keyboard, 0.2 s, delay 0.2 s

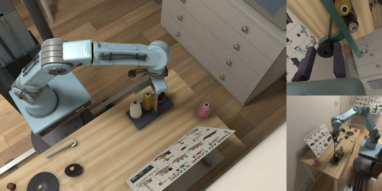R 41 947 552, 0 100 0, -29 0 96, 37. Base. Camera 1228, -1 88 47, 100 1 0

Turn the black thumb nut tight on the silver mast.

> a4 s5 q22
